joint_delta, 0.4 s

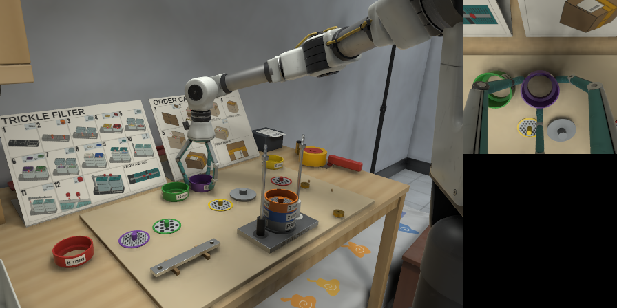R joints 53 63 -67 58 -98 72 -33, 527 -550 854, 0 0 -100, -90 -43 0, 77, tips 0 -44 199, 39 22 199, -39 23 199. Torso joints 483. Base. Camera 209 391 1301, 22 -92 -33, -97 -24 2

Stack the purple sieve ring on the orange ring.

R511522503538500520517486t500501500i497499500m503498500
